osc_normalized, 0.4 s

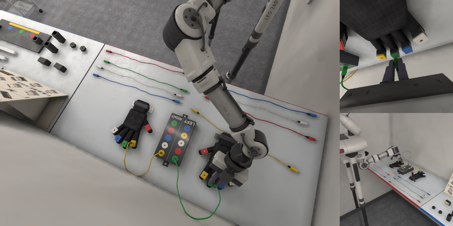R 885 260 914, 67 -6 -74, 8 100 -1, 11. Base. Camera 873 119 1534, -21 -21 -95, -50 86 -7

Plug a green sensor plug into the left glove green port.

[0.002, 0.002, -0.109, -0.007, -0.005, -0.001, 1.00, 0.000, 0.000, 0.000]
